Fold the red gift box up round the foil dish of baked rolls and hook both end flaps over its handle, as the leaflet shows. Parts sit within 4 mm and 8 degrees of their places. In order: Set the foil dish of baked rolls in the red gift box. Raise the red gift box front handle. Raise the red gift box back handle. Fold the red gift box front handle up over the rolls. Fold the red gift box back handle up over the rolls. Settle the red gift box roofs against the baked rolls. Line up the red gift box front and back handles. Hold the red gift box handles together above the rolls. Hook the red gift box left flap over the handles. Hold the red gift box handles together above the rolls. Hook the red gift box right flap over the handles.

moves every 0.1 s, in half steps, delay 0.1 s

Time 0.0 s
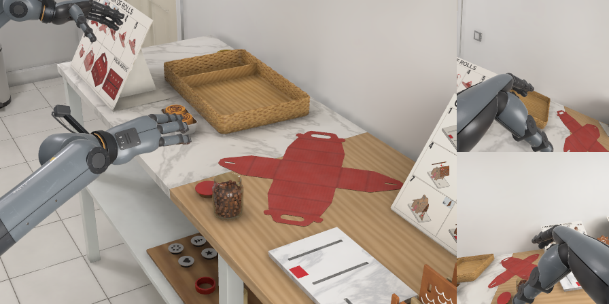C528 R465648546519556581592460506096t517487622i529606624m506607625r482607621e387651433 L422637677579551467455513412096t517513622i529394624m506393625r482393621e301670668

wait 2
L503502499
L507506499500502500500e505504503
L513510498499504502500e514508508
L518512496499506502500e519512511
L522516494499508502500e525512512
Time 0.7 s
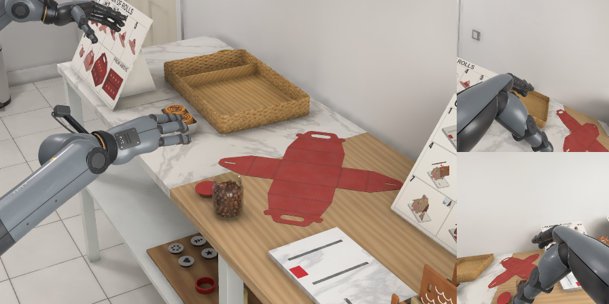C528 R465648546519556581591460506096t517487622i529606624m506607625r482607621e387651433 L423638676578552466453513412096t517513622i529394624m506393625r482393621e303671668

L528518491500510504500e530514517
L533522486500512504500e536512518
L538524485500512504500e538514519
L543528480502514505500e544514520
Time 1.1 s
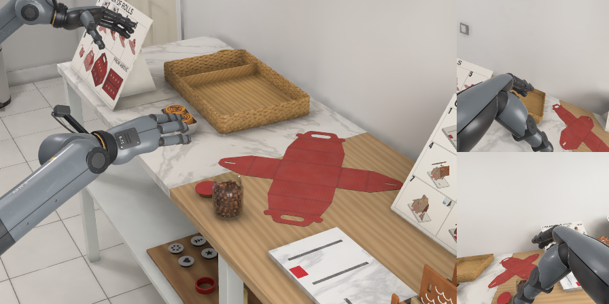C528 R465648546519556580592460506096t517487622i529606624m506607625r482607621e387651433 L429642674574553460447511416096t517513622i529394624m506393625r482393621e309674672

L548530476504516509500e552512522
L551530471506518510500e556510522
L553532466507518508500e557506520
L557534463509520509500e560504520
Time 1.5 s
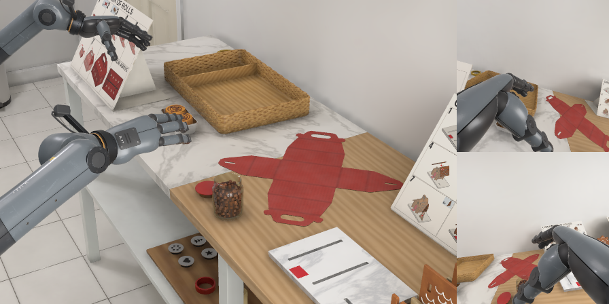C528 R465648546519556580591460506096t517487622i529606624m506607625r482607621e387651433 L439649669565559452436509424096t517513622i529394623m506393625r482393621e320676677

L558534457512522511500e564498520
L558534454516520513500e567492519
L556536453518520512500e566492516
L554534452520522513500e567486515
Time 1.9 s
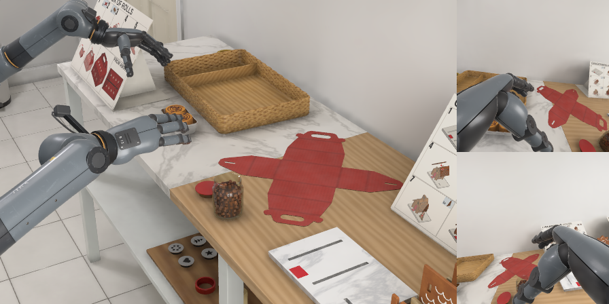C528 R465648546519556580592460506096t517487622i529606624m506607625r482607621e387651433 L451657660552568449424509436096t517513622i529394623m506393625r482393621e334676681

L550534455523522515500e566476514
L547534460526520515500e565468511
L545536465529518514500e562466507
L541534472531518515500e556458506
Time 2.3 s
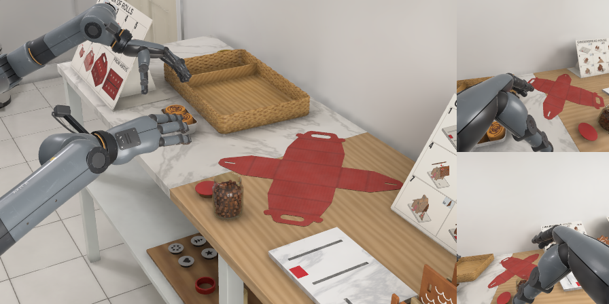C528 R465648546519556580592460506096t517487622i529606624m506607625r482607621e387651433 L462666650535582455413510451096t517513622i529394623m506393625r482393621e349671684

L535530483534516517500e553454504
L531526494535514515500e545454502
L528524504535512515500e545450498
L522520514535508515500e536446497
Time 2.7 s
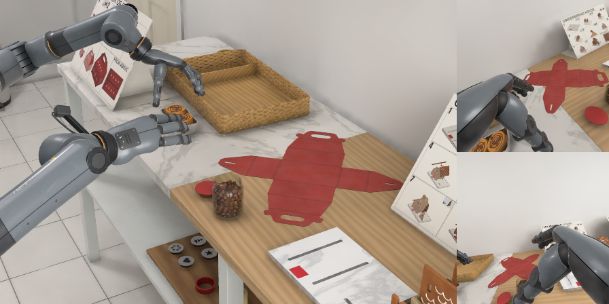C528 R465648546519556580592460506096t517487622i529606624m506607625r482607621e387651433 L470673647519594473407509465096t517513622i529394623m506393625r482393621e361661685

Re498498499 L518514526536506513500e528446495
L513508535536504513500e522446494
L509504542536502513500e520450493
L506498551534500512500e513452493
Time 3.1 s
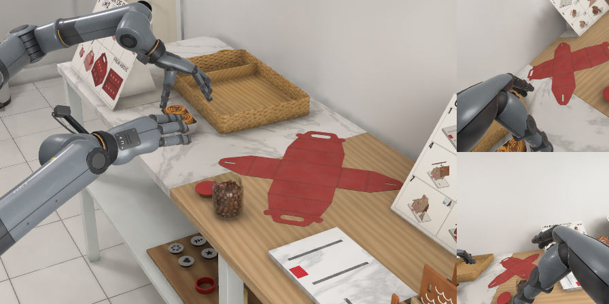C528 R465648546519556580592460506096t517487622i529606624m506607625r482607621e387652433 L474677653507600499404507472096t517513622i529394623m506393625r482393621e368650684

L501494556532500513500e509448491
L497490558530498512500e505454491
L495482559528494511500e502460492
L490480559526494510500e500460491
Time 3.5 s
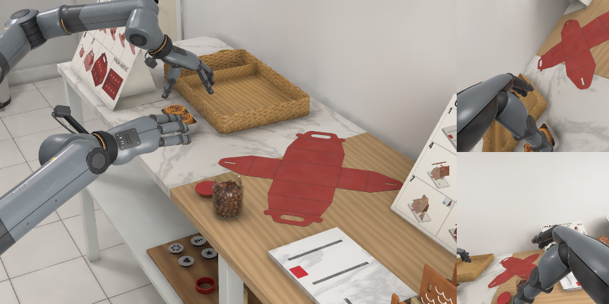C528 R465648546519556581592460506096t517487622i529606624m506607625r482607621e387651433 L474676666497597523404504473096t517513622i529394623m506393625r482393621e370639682

L489480558522494510500e495464493
L488480555520494509500e495470493
L488480550518494508500e494476494
L486480545517494507500e494478494
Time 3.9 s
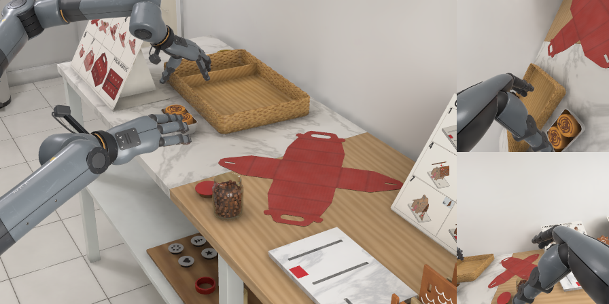C528 R465648546519556581592460506096t517487622i529606623m506607625r482607621e387651433 L471672679489591540405502469096t517513622i529394623m506393625r482393621e369631680

L487480541513494505500e494478494
L488484534510494506500e493482496
L487488527509496505500e495488497
L491490520507498504500e497492498
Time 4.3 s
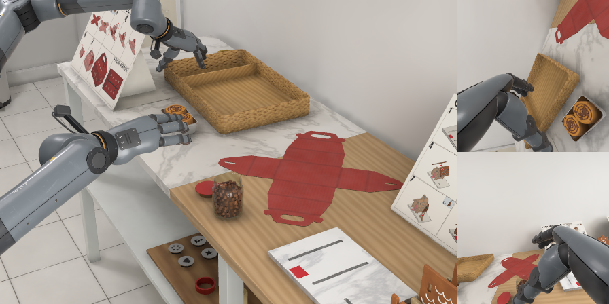C528 R465648546519556581591460506096t517487622i529606624m506607625r482607621e387651433 L468667688482586548406500465096t517513622i529394623m506393625r482393621e368627679

L495492513503498502500e497494498
L497496505502498501500
L499498502
hold
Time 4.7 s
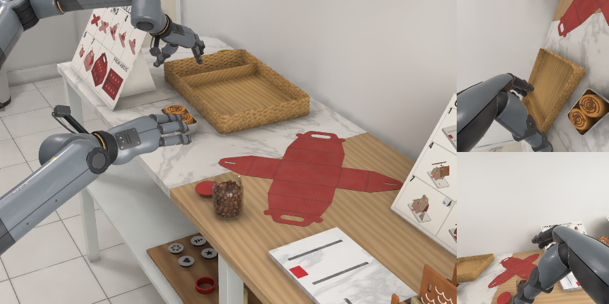C528 R465648546519556581592460506096t517487622i529606624m506607625r482607621e387651433 L467666692480584550407500463096t517513622i529394623m506393625r482393621e367626679

hold
L500514500t500499501i500501501m500502500r500502500
L500530500t500496501i500504501m500505500r500505500
L500552500
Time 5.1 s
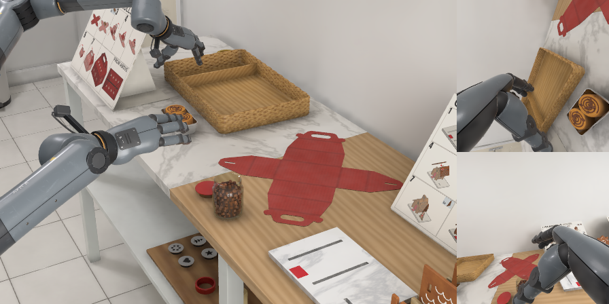C528 R465648546519556581592460506096t517487622i529606624m506607625r482607621e387651433 L467668692480584551407500463096t517512622i529395624m506394625r482394621e367626679

L500570500t500493501i499507501m500505500r500505500
L501582498m500505500r500505500
L501582498t500493501i500503500m500501500
L501576498t500487502i500505501m500503500
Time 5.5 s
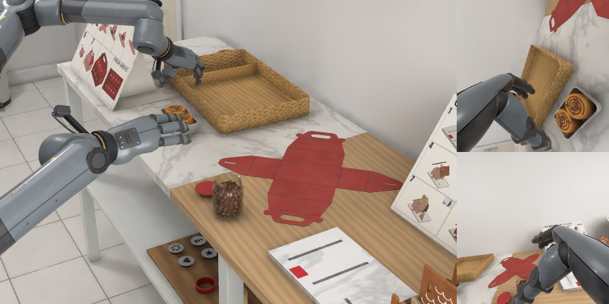C528 R465648546519556580592460506096t517487622i529606624m506607625r482607621e387651433 L467683692480584551407500463087t517505623i528403625m506401625r483401621e368629680

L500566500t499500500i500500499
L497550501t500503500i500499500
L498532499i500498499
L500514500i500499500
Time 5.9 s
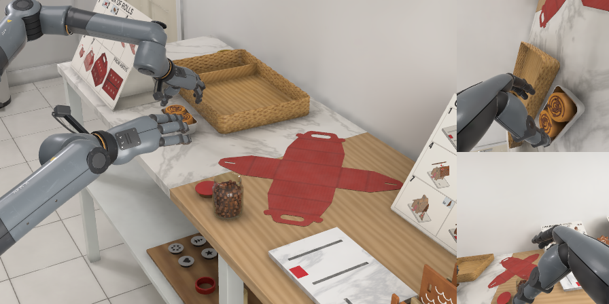C528 R465648546519556580592460506096t517487622i529606624m506607625r482607621e387651433 L467696692480584551407500463084t517503624i528403625m506402625r483402621e370633681

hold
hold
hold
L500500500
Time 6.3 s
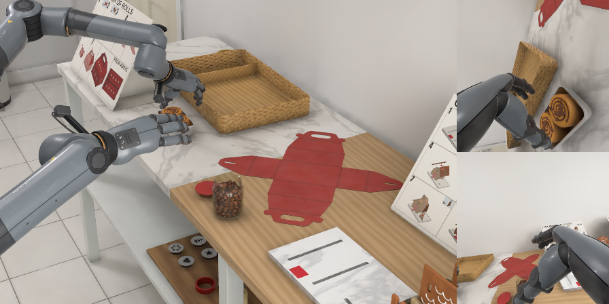C528 R465648546519556581592460506096t517487622i529606624m506607625r482607621e387651433 L467697692480584551407500463085t517504624i528403625m506402625r483402621e370633681

hold
hold
L492502486500502500500t500505499i501495500m500494500r500495500
L480504470
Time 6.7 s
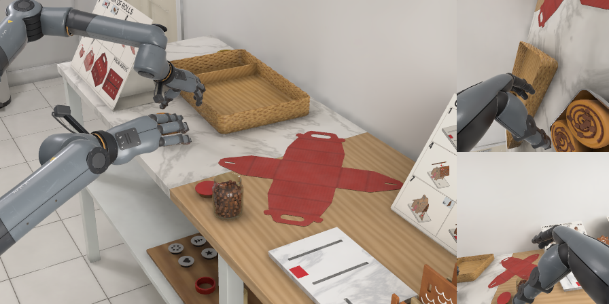C528 R465648546519556581592460506096t517487622i529606624m506607625r482607621e387651433 L467698691480584551407500463085t517504624i528402625m506402625r483402621e370633681

L468506455501504498500
L464510446501504498500m500499500
L470524460500504500500
L480540482
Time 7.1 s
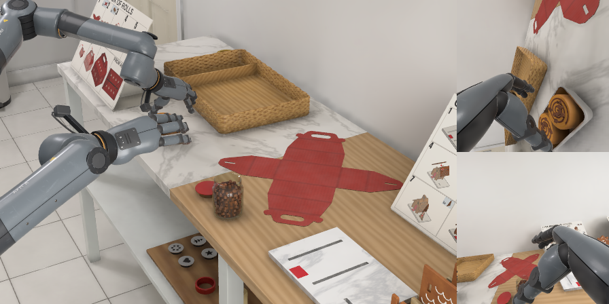C528 R465648546519556581591460506096t517487622i529606624m506607625r482607621e387651433 L460700681482584552406501466096t517509623i529398625m506397625r482397621e367633681

L487550502
L494550510e506508501
L496540511e507504499
L496526507
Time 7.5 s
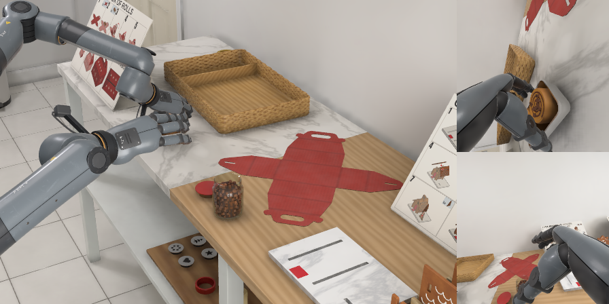C528 R466648546519556580592460506096t517487622i529606624m506607625r482607621e387651433 L458710682482584552406500466096t517509623i529398625m506397625r482397621e367635682

L498514503
hold
L500500500
hold
Lt500495501i500503500m500503500r500503500
Lt500489501i499509500m500508500r501508500
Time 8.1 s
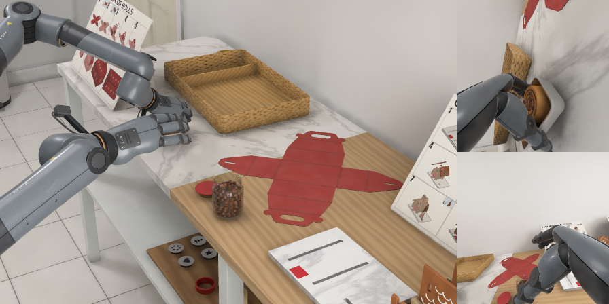C528 R465648546519556581592460506096t517487622i529606624m506607625r482607621e387651433 L457713682482584552406500466096t517509623i529398625m506397625r482397621e367635682

Lt500488501i499512500m500512500r501512500
Lt500501500i499511500m500512500r501512500
Li499511500m500512500r501512500
Lt500499500i500499500m500499500r500504500
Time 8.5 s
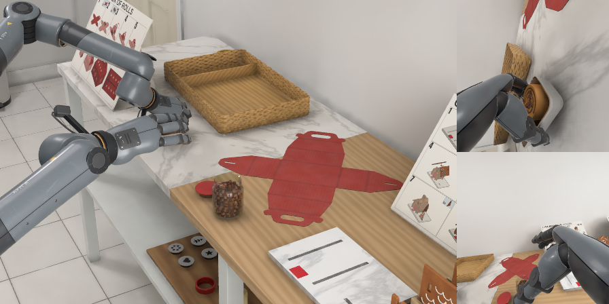C528 R465648546519556581592460506096t517487622i529606624m506607625r482607621e387651433 L457713682482584552406501466074t517500624i528410625m506408625r483409621e367635682

Lt500490500i500499500m500497500
Lt500484500i500501500m500498500r500499500
Lt500486500i500505500m500502500
Lt500489500i500507500m500504500r500501500
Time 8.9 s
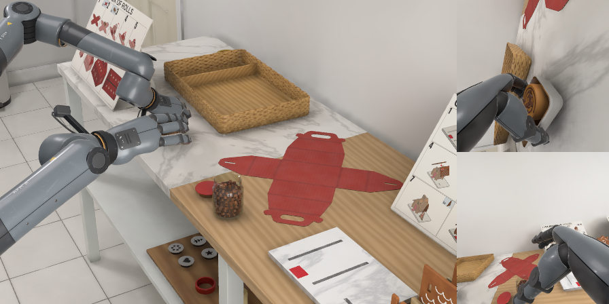C528 R465648546519556581592460506096t517487622i529606624m506607625r482607621e387651433 L457713682482584552406501466069t517496624i527412625m506409625r484413621e367635682

L500498500t500489500i499508500m500505500r500502500
L500490500
L500478500t501488500r500503500
L500456500
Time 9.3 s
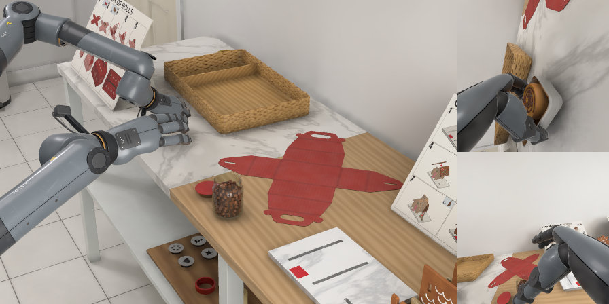C528 R466648546519556580592460506096t517487622i529606624m506607625r482607621e387651433 L457711683482584552406500466065t517494624i527414625m506412625r484413621e367635682

L500434500
L500414500
L501402498
L501408494500496500500
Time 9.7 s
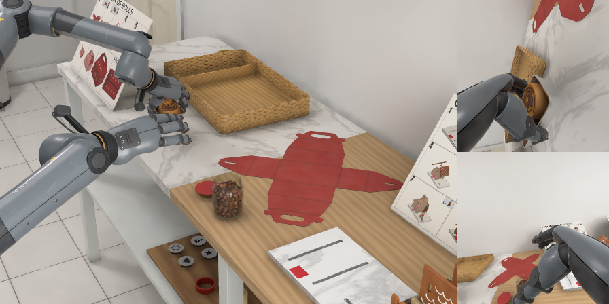C528 R465648546519556581592460506096t517487622i529606624m506607625r482607621e387651433 L457696683482584552406501467064t517493624i527414625m506412625r484414621e363632682

L503422490500490500500
L509448480500480500500
L514474471500472500500
L518492464500468500500
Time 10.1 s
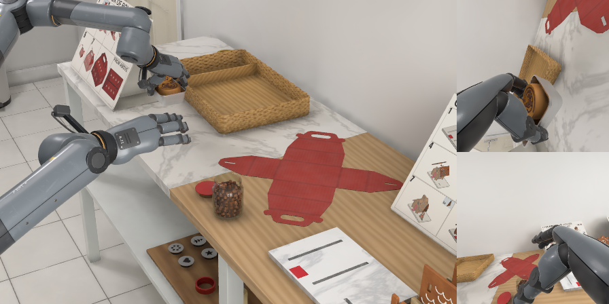C528 R465648546519556580591460506096t517487622i529606624m506607625r482607621e387651433 L458682679477584549410501457064t517493624i527414625m506412625r484414621e364628680

L519496462500464500500
L517498461502464501500e573494472
L517498461502464501500e570494468
L517498461500464500500
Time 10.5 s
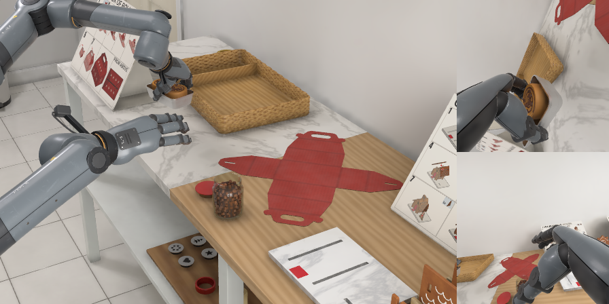C528 R466648546519556580592460506096t517487622i529606624m506607625r482607621e387651433 L462681671464584541425500434064t517493624i527414625m506412625r484414621e379628676

L516500463500464500500
L516500463500466500500e558496461
L514498462500466500500e554488457
L514496462501464498500e551488453
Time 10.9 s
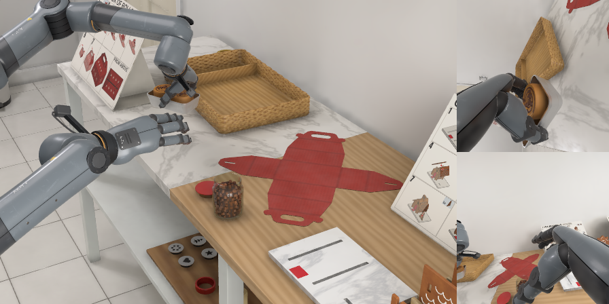C528 R466648546519556580592460506096t517487622i529606624m506607625r482607621e387651433 L465681662454584530445500416064t517493624i527414625m506412625r484414621e393627668

L514498462501464498500e548490451
L514498462500466500500e546494450
L515498465500466500500e542488445
L514498467500466500500e538480439
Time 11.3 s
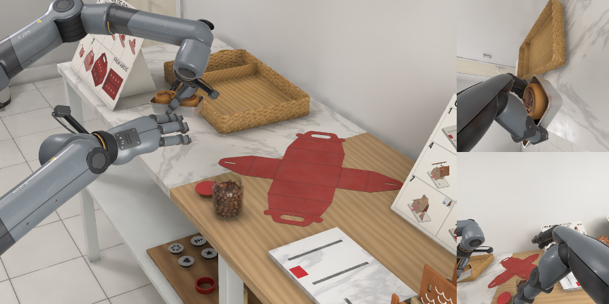C528 R466648546519556580592460506096t517487622i529606624m506607625r482607621e387651433 L468681653448584516470500405064t517493624i527414625m506412625r484414621e404625658

L513496468500468500500e534480439
L510496474501476498500e525486452
L505498482501484498500e516492468
L502498492500492500500e507496483
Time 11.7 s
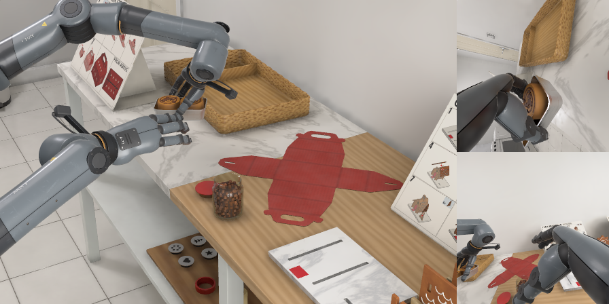C528 R466648546519556581592460506096t517487622i529606624m506607625r482607621e387651433 L470681647446584505491501400064t517493624i527414625m506412625r484414621e411622646

Le503498495
hold
hold
hold
R500492500e500496500 L500492500t499488499i500507500m500504499e500492500
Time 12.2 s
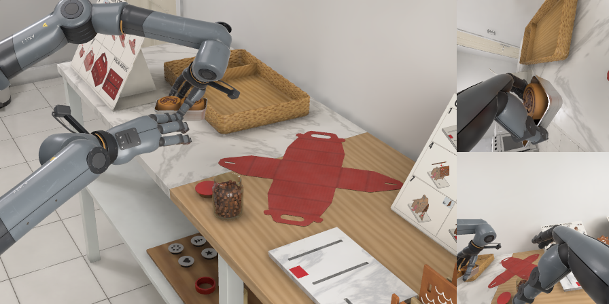C528 R465648546519556581592460506096t517487622i529606624m506607625r482607621e387651433 L471681646445584504493501400064t517493624i527414625m506412625r484414621e412621644

R500480500e502484501 L499480502500498500500e500480500
R498466499e500468500 L500466500e500466500
R498456499e500456500 L498454499e500456500
R497446501e502452501 L498446499e498450499
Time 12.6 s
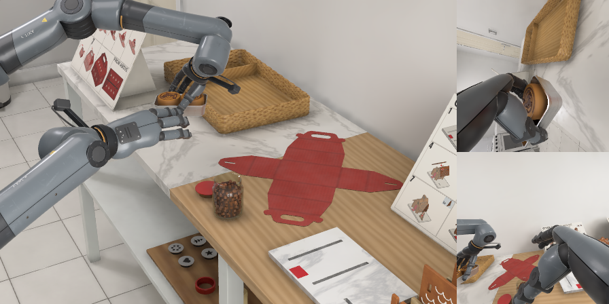C528 R466644546519556581592460506096t517487622i529606624m506607625r482607621e387647433 L471677646445584504494500400064t516494624i527414625m506412624r484414621e412617643

R498442499e502452501 L500442500e497450498
R500450500e502456501 L500448500e498454499
R500458500e500458500 L500458500t501488500i500506500e499458502
R500458500e500456500 L500458500e499456502
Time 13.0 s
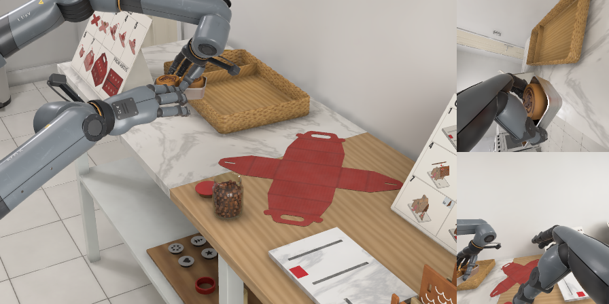C528 R465632546519556580592460506096t517487622i529606623m506607625r482607621e387637433 L471665646445584504494501400064t516494624i527414625m506412624r484414621e412606643

R500456500e500456500 L500454500e498454499
R498456499e500458500 L498454499e498456499
R498460499e500460500 L498460499e499460502
R500458500e500458500 L500458500e499458502
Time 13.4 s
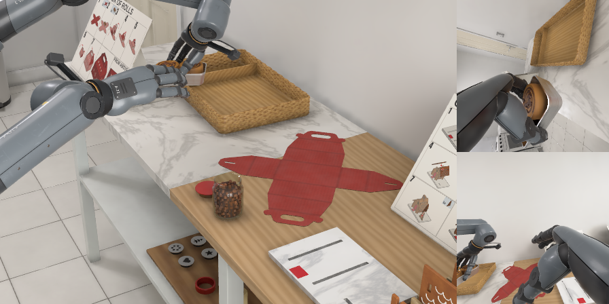C528 R465623546519556580592460506096t517487622i529606623m506607625r482607621e387628433 L471655646445584504494500400064t516494624i527414625m506412624r484414621e412597643

R500458500e500456500 L500458500e500456500
R500468500e496458500 L500466500e500460500
R498482499e496472500 L500480500e502474501
hold
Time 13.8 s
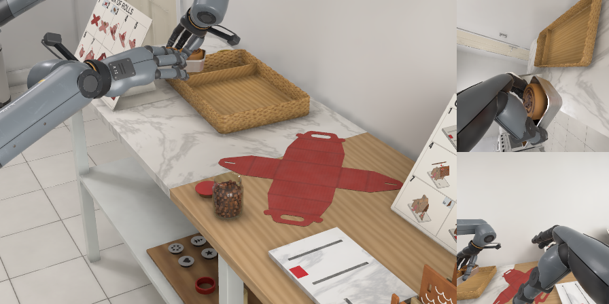C528 R466614546519556580592460506096t517487622i529606623m506607625r482607621e387618433 L471647646445584504494500400064t516494624i527414625m506412624r484414621e412588643

hold
hold
hold
Lt502488500i500506500
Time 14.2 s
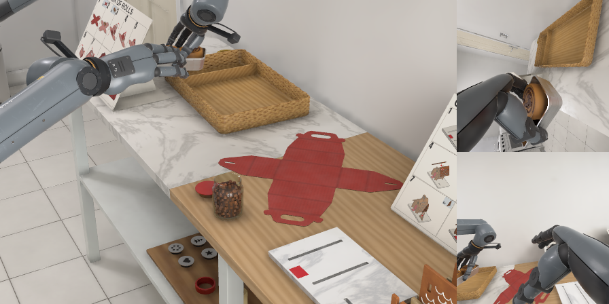C528 R466614546519556581592460506096t517487622i529606623m506607625r482607621e387617433 L471647646445583504494500400064t516494624i527414625m506412624r484414621e412587643

B502500499
B509500496
R502500501 B520500491
B532500485
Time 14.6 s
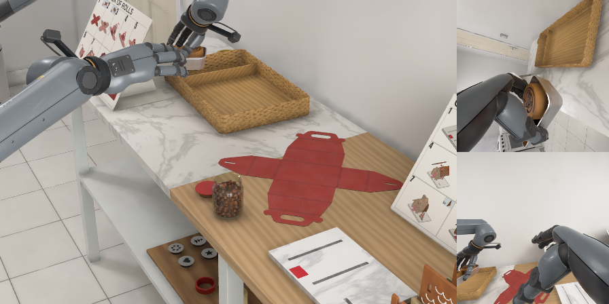C528 R466613545520556580591460506096t517487622i529606623m506607625r482607621e388617433 L472646646445584504494501400064t518494624i527414625m506412624r484415621e414587644

B543499479
B552499475
B558499474
B561498473
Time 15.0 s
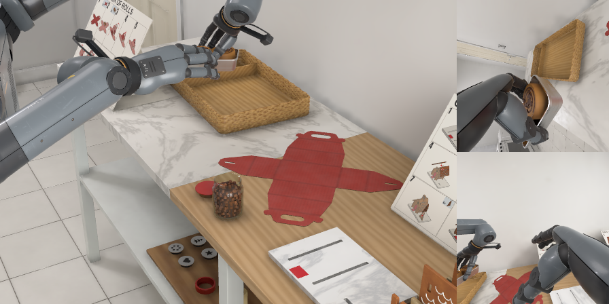C528 R483613543524556579592460500096t517487622i529606623m506607625r482607621e398617435 L495646643446584507488500401064t518494624i527414625m506412624r484415621e436587644

B562498471
L499498497 B560498473
B557499476
Lt499488500i500506500m500503500 B551499478
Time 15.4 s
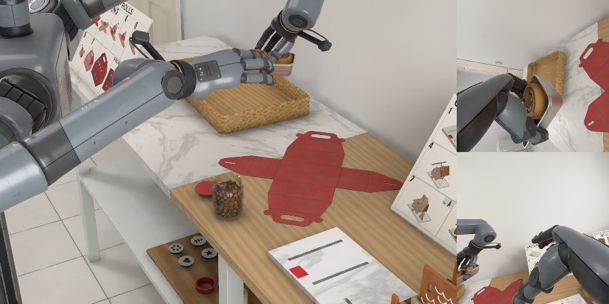C528 R508614538531556577591460493096t517487622i529606623m506607625r482607621e414617437 L528647636446583512480500402064t518494624i527414625m506412624r484415621e469587642

B543499481
B533499485
B521500491
B509500497
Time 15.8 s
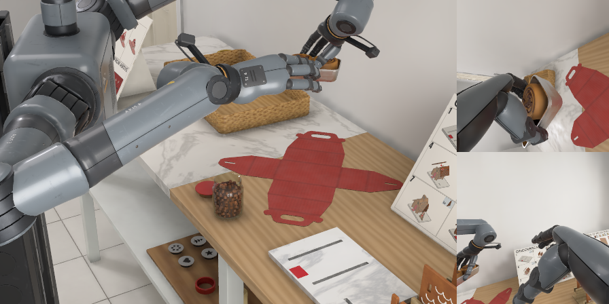C528 R527614532535556575591461487096t517487622i529606623m506607625r482607621e425617438 L552647629447583515473500404064t517494624i527414625m506412625r484415621e493587639

hold
hold
hold
L502500501
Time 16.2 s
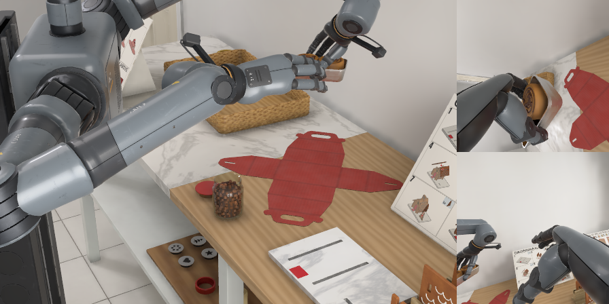C528 R527613532536556575591460487096t517487622i529606623m506607625r482607621e427617438 L554646629447584515473501404064t517494624i527414625m506412625r484414621e496587638

hold
hold
hold
hold
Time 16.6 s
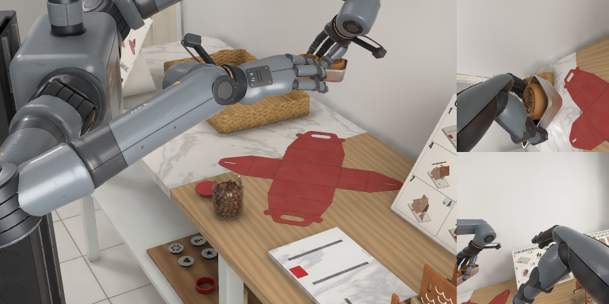C528 R528614532536556575591460487096t517487622i529606623m506607625r482607621e427617438 L554647629447583515473500404064t517494624i527414625m506412625r484414621e496587639

E504507
E517529
E533557
E544577
